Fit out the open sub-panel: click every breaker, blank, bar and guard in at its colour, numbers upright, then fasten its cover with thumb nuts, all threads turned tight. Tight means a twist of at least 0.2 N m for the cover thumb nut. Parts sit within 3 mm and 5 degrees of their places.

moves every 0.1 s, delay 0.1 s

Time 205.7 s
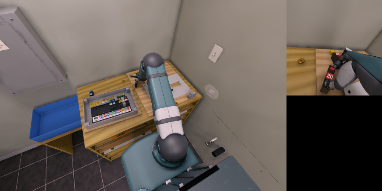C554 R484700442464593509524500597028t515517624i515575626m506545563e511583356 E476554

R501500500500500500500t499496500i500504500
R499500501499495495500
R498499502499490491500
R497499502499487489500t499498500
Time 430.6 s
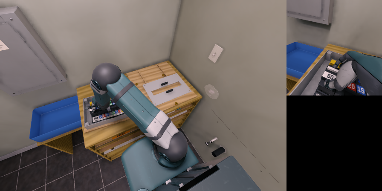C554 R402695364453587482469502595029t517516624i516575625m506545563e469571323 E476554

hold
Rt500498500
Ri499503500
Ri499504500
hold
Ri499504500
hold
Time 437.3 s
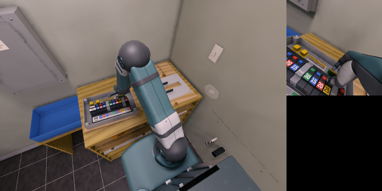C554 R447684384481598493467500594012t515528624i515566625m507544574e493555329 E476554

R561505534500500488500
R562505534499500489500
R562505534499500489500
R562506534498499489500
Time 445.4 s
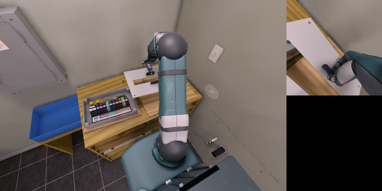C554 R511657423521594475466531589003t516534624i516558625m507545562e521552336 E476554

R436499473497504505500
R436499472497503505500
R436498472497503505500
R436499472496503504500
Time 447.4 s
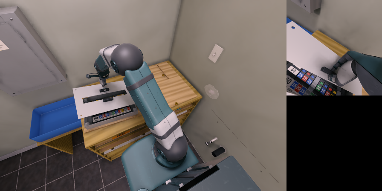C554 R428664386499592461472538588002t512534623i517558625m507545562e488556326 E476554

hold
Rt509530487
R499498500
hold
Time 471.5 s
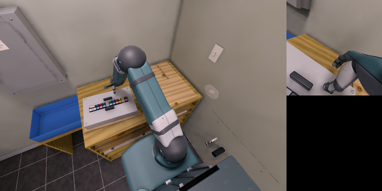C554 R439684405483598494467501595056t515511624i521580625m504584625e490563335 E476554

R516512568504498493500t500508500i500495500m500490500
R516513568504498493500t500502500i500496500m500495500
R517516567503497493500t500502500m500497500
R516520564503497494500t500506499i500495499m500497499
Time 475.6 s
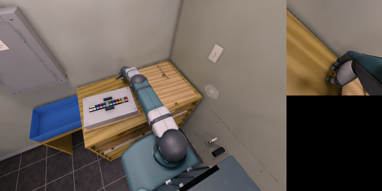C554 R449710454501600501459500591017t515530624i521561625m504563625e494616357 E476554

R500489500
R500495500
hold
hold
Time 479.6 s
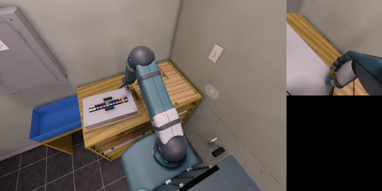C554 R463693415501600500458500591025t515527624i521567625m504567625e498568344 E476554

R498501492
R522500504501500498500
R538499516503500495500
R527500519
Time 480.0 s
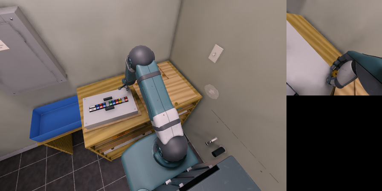C554 R465693414501600501458500591027t515527624i521568625m504570626e499567343 E476554

R504500515500500499500m500498500
R480500503499500502500
R469500490498500504500
R476500481
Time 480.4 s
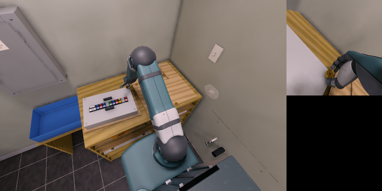C554 R464693417502600501458500591030t511522624i521568625m504567625e500569345 E476554

R492500482499500502500t505505500
R519500497501500498500t501502500
R537500514502500495500
R527501519
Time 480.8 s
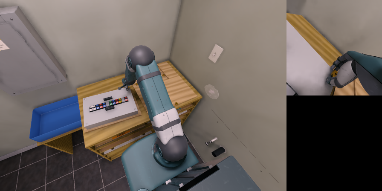C554 R465693414502600501458500591027t516527624i521568625m504570626e499567343 E476554

R504501515
R480499503500500502500
R469499489499500504500
R476500481499500504500
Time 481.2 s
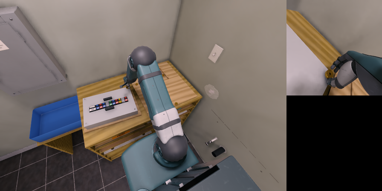C554 R464693417502600501458500591030t510522624i521568625m504567626e500569345 E476554

R491500483t505505500
R519500497501500498500t502502500
R538500513502500495500t501500500
R527501519t499500500m500498499
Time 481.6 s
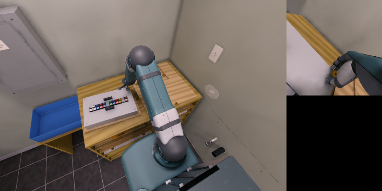C554 R465693414502600502458499591027t516527624i521568625m504570626e499567343 E476554

R503501515i499497500
R480499503499500502500
R469499490498500504500
R476500481498500504500t503502500
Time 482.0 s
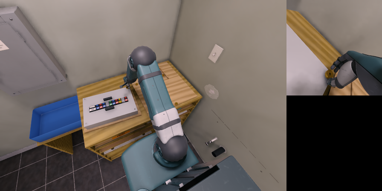C554 R464693417502600501458500591030t510522625i521567625m504567625e500569345 E476554

R492500482t506505499
R519500497501500498500t502502500
R538499514502500495500
R527501519
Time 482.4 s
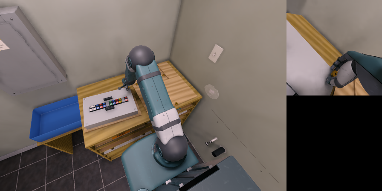C554 R465693414502600501458500591027t516527624i521568625m504570626e499567344 E476554

R503501515
R479500502500500502500
R469500489499500504500
R476500481498500504500
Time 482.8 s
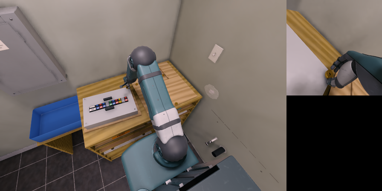C554 R464693417502600501458500591030t511522625i521567625m504568625e500569345 E476554

R492500483t504505499
R519500497501500498500
R538499513503500496500
R527500519
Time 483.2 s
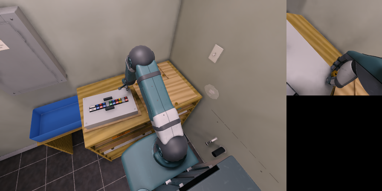C554 R463693413501600501458500591027t515527624i521567625m504570626e499567344 E476554

R503501515t500499500
R480500503499500502500
R469500490498500504500
R476500481498500504500t503502500
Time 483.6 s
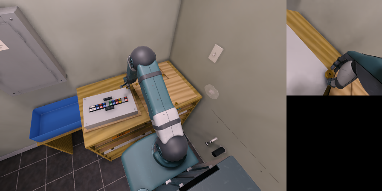C554 R464693417502600501458500591030t511522624i521567625m504568625e500569345 E476554

R492500482t504506500
R519500497501500498500t501502500
R538499514502500495500
R527500519
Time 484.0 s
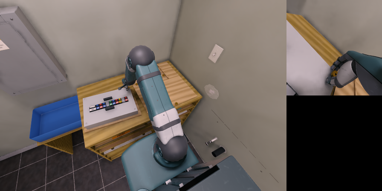C554 R465693414501600501458499591027t515527624i521568626m504570626e499567344 E476554

R506501516
R496500510
hold
hold
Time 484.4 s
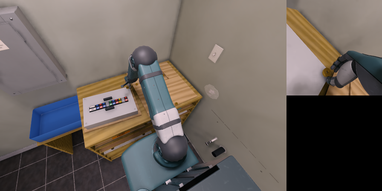C554 R468693419504600502458500591026t515526624i521567625m504568625e501569346 E476554

hold
R483500493499500502500
R469500485498500504500
R475500480499500504500
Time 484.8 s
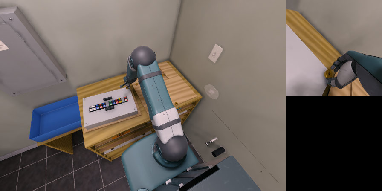C554 R464693417502600500458500591030t511522625i521567625m504568625e499569345 E476554

R491500482t504505500
R519500497501500498500t501502500
R538499514502500495500
R527500519
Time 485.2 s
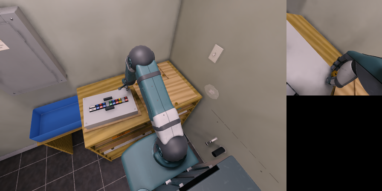C554 R465693414501600501458499591027t515526625i521568626m504570626e498567344 E476554

R503501515
R480500503499500502500
R469500490498500504500
R476500481498500504500
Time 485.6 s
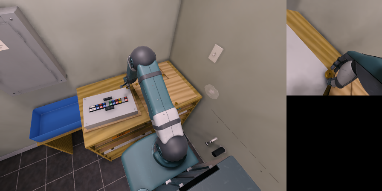C554 R464693417502600501458500591030t511522625i521567625m504568625e500569345 E476554

R492500482t505505499
R519500497501500498500t501502500
R538499514502500495500
R527500519
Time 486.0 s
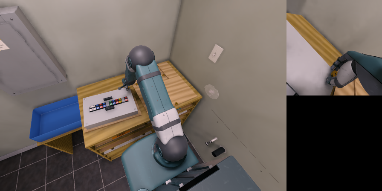C554 R465693414502600501458500591027t516527624i521568626m504570626e499567344 E476554

R503501515
R479500503500500502500i500499500
R469500489499500504500
R476500481499500504500
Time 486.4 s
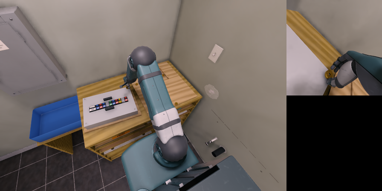C554 R464693417502600501458500591030t510522625i521567625m504568625e500569345 E476554

R492500483t505505499
R519500497501500498500
R538500513502500495500
R527500519t500499500
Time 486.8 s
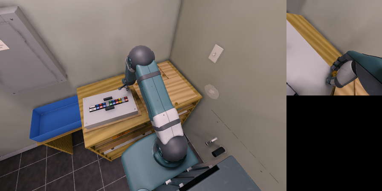C554 R465693414501600501458499591027t516527624i521568626m504570626e499567343 E476554

R503500515
R480500503499500502500t499500500
R469500490498500504500
R476500481498500504500t503503500
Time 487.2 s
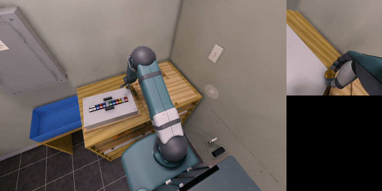C554 R466693418503600501458500591029t512524624i521567626m504568625e500569345 E476554

R492500482t505506500
R519500497501500498500t502502500
R538499514502500495500
R527501519
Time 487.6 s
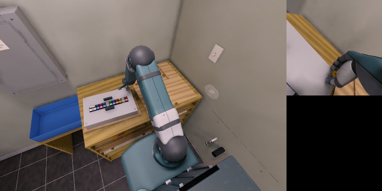C554 R465693414502600501458500591027t516527625i521568626m504570626e499567344 E476554

R503501515
R479500502500500502500
R469500489499500504500
R476500481498500504500
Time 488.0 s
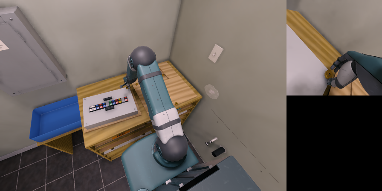C554 R464693417502600501458500591029t507524624i521567626m504568625e499569345 E476554

R491499482t508505500
R519500497501500498500
R538500514502500496500t500501500
R527501519501500496500t499500500
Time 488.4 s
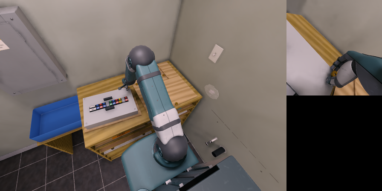C554 R463693413501600501458500591027t516527625i521567626m504570626e499567344 E476554

R503501515500500499500
R479499502499500502500
R469500490498500504500
R476500486499500504500t504501500
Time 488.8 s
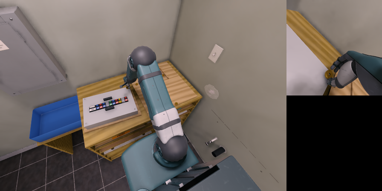C554 R464693417502600500458501591029t508523624i521567626m504568625e500569345 E476554

R489500489t507505499
R506500497500500500500
R517499505501500498500t501501500
R514500505t499500500
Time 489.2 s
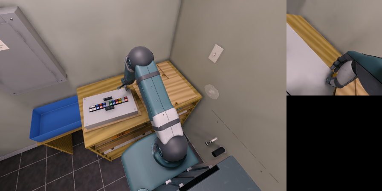C554 R461693414500600500458500591026t516527624i521567626m504568625e498568344 E476554

hold
hold
hold
R501493501t500495500i500505500m500505500
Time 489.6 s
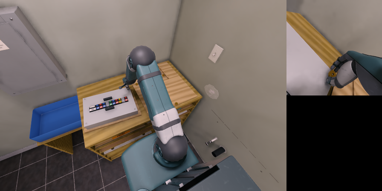C554 R464693415501600501458500591026t515526624i521567626m504568625e499568344 E476554

R503488504500501500500
R513494515500503500500
R524507529500506500500
R531519539500508500500
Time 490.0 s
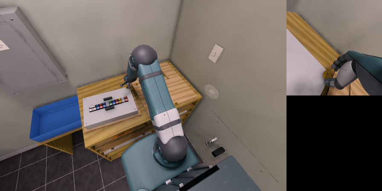C554 R468691420502600501461500592035t515522624i521572626m504572625e501567345 E476554

R534526542500508500500
R532527539500508500500
R529524534500507500500
R522518525501505500500
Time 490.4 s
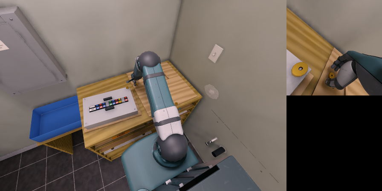C554 R479700434501600500471501596036t515522624i521572626m504573625e506579353 E476554

R514511516
R507505508501501500500
hold
hold
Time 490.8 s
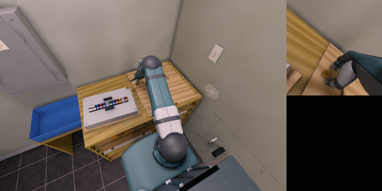C554 R485705442501600500475500597036t515522624i521572626m504573625e509587357 E476554

hold
R495505499500499500500
R491511498
R492514498500499500500
R496513499
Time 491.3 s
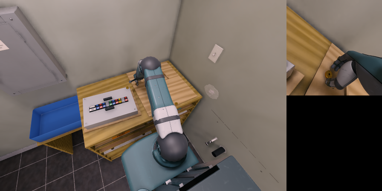C554 R483708442501600500474500597036t515522624i521572626m504573625e508589358 E476554

R499508500
hold
hold
Rt500505500i500494500m500495500
hold
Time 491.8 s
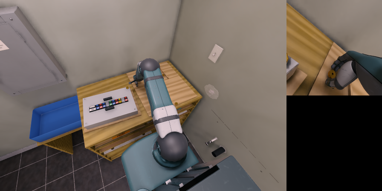C554 R483711441501600500474500597036t515522624i521572626m504573625e507592358 E476554

Ri500494500m500495500
Rt500504500i500494500m500495500
Rt500503500i500494500m500495500
Rt500504500i500494500m500495500
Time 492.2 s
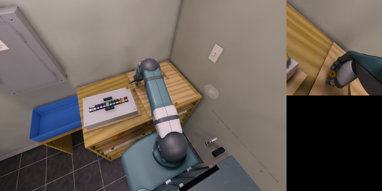C554 R483711442501600500474500597025t515527624i521565626m504567625e507592359 E476554

Rt500499500i500499499m500495500
Rm500495500
Rt500501500i500498499m500499500
Rt501509498i500493499m500500499
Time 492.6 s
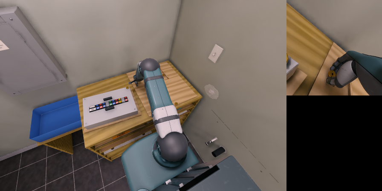C554 R483711442501600500474500597021t515526625i521563625m504561626e507592358 E476554

Rt501514497i500490498m500499498
Rt501512497i500492498
Rt501512497i499491497m500497499
hold
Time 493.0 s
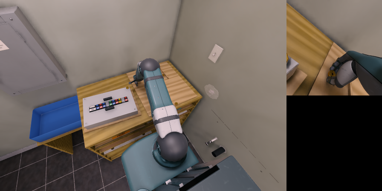C554 R483711442501600500474500597019t515528624i522561626m504562625e507592358 E476554

hold
R500493500
R500486500
R500482500
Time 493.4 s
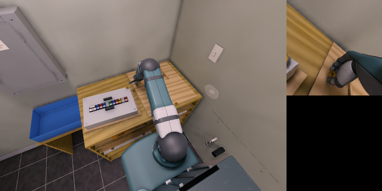C554 R483710441501600500474500597018t515528624i521561626m504561625e507591358 E476554

R500482500
R500489500
R500496500
hold
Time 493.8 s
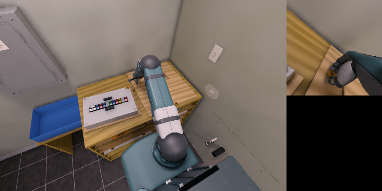C554 R483704442501600501474500597018t515528624i521561626m504561625e508586357 E476554

hold
R500498493
R500495484500499500500
R500490470
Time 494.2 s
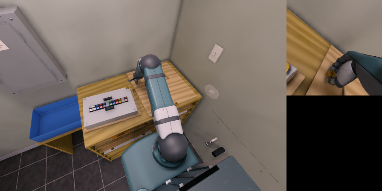C554 R483703439501600500474500597018t515528624i521561626m504561625e508585356 E476554

R500486457500498500500
R499484447500497500500
R499482441500497500500t502513497i499490497
R499482439499496500500t502515496i499489496m500497499
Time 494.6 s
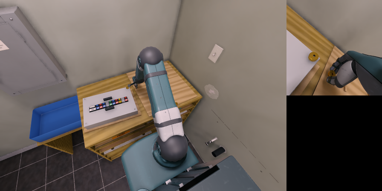C554 R483697421501600501471499596018t515528624i521561626m504561625e507572350 E476554

R499482438499496500500t502516496i499488496m500496499
R498482438499496500500
R498482438499495500500
R499483438499495500500
